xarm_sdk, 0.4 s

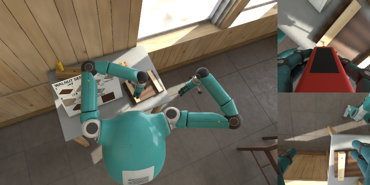R 282 -411 236, 0 0 -100, -34 94 0, 110, tips 0 -64 146, 12 63 146, -12 63 147. L 323 -80 172, 1 -1 -100, 84 -54 1, 35, tips 0 26 145, 12 -26 146, -12 -26 146. Base. Camera -142 99 1359, 36 -14 -92, -14 -99 9
right.set_servo_cartesian([281.6, -411.0, 235.5, 179.8, 0.2, -159.8])
right.set_gripper_position(741)
right.move_thumb(0.0, -64.2, 145.9)
right.move_index(11.5, 63.2, 146.4)
right.move_middle(-11.5, 62.6, 146.9)
left.set_servo_cartesian([323.5, -79.9, 172.2, 179.5, 0.1, 57.5])
left.set_gripper_position(238)
left.move_thumb(0.0, 26.5, 144.5)
left.move_index(11.5, -26.3, 146.0)
left.move_middle(-11.5, -25.6, 145.9)
base.move(0.0, 0.0, 0.0)

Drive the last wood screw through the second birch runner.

right.set_servo_cartesian([282.6, -411.4, 235.1, 179.8, 0.1, -159.8])
right.move_thumb(0.0, -64.3, 145.9)
right.move_index(11.5, 62.9, 147.2)
right.move_middle(-11.5, 63.0, 146.9)
left.set_servo_cartesian([323.7, -79.0, 157.9, 179.9, 0.2, 56.5])
left.set_gripper_position(138)
left.move_thumb(0.0, -5.6, 130.8)
left.move_index(11.5, 0.0, 137.1)
left.move_middle(-11.5, 1.1, 136.1)
base.move(-0.1, 0.1, 0.0)
